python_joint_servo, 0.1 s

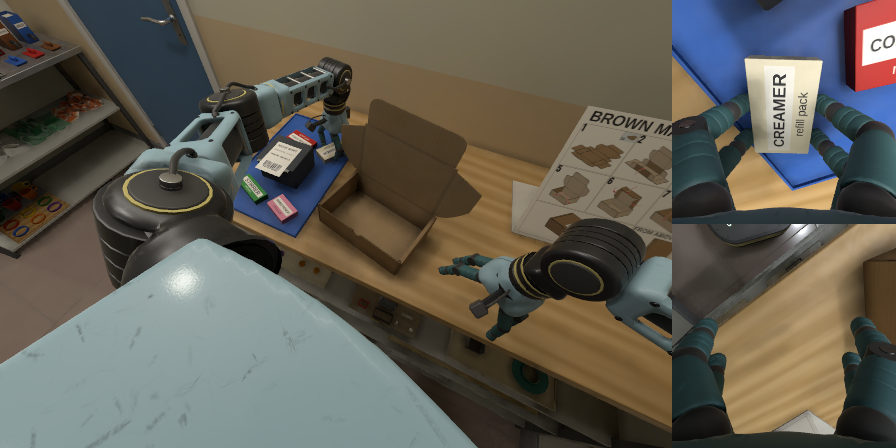R joints 88 30 -97 115 84 -76 9, 383 -22 960, 3 13 -99, 23 96 13, 112, tips 18 -66 131, 19 66 131, -19 66 131, -19 -66 131. L joints 62 54 -64 49 -104 82 73, 530 512 883, 0 -1 -100, 16 99 -1, 49, tips 19 32 131, 19 -34 131, -19 -35 131, -19 31 131. Torso joints 741. Base. Head 47 57. Camera 100 51 1427, 37 39 -84, 73 -69 0
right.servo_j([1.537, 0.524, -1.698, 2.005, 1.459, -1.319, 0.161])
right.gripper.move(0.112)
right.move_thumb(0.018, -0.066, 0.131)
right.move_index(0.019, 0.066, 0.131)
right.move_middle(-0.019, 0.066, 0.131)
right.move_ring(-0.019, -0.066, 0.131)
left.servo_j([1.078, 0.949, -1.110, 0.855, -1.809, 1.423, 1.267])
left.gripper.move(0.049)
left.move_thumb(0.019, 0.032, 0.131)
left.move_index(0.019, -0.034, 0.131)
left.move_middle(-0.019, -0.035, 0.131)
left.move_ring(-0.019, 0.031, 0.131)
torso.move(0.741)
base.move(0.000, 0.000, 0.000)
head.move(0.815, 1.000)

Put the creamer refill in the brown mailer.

right.servo_j([1.537, 0.525, -1.698, 2.008, 1.459, -1.319, 0.162])
right.gripper.move(0.111)
left.servo_j([1.099, 0.972, -1.107, 0.895, -1.814, 1.457, 1.285])
left.gripper.move(0.035)
left.move_thumb(0.019, 0.024, 0.130)
left.move_index(0.019, -0.020, 0.129)
left.move_middle(-0.019, -0.021, 0.129)
left.move_ring(-0.019, 0.020, 0.129)
